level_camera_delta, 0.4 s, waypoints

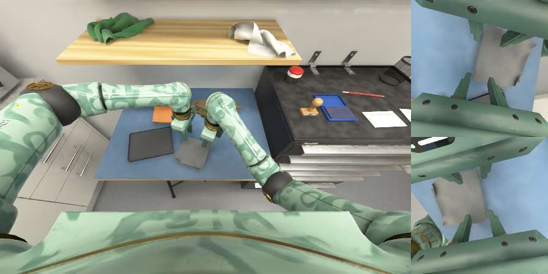R 2 506 298, -20 98 1, 34 6 94, 38. L -79 507 329, 5 100 -8, -35 -5 -94, 38. Base. Head 0 58. Camera 1382, 0 85 53, 100 0 0

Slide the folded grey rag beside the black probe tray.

R498538493498500501500 L499538496497500500500 B500500500
